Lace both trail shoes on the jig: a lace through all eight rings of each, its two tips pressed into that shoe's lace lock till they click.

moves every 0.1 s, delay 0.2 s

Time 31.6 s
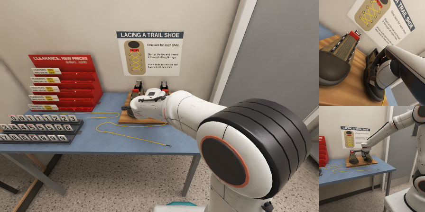C540 R493630412518589543513455588000t525557655i527575657m509564589r485561580l469559572e530539277

R495497485490479499500
R496496488492484500500
R497497492495489500500
R498498494496491500500
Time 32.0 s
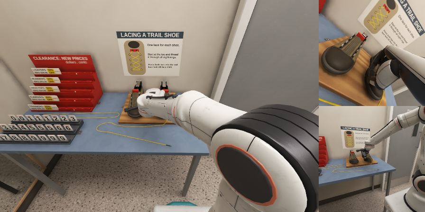C540 R491630408511592537492464593000t525557655i527575657m509564589r485561580l469559572e535538270

R498498494495491501500
R498498493495491501500
R499498494496491500500
R498498494496491500500
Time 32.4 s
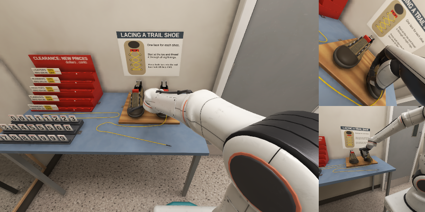C540 R489629405507595531479471593000t525557655i527575657m509564589r485561580l469559572e536537268

R498498494495492500500
R497498494495491500500
R497499493496491500500
R498500493496491500500
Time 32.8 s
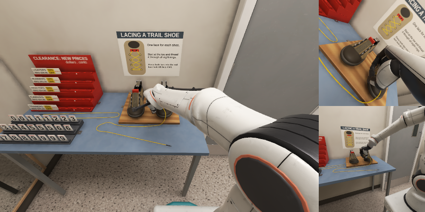C540 R488629402504596526466477591000t525557655i527575657m509564589r485561580l469559572e537537267

R497499492495490500500
R497499493495490500500
R497499493495490500500
R497500492495490500500
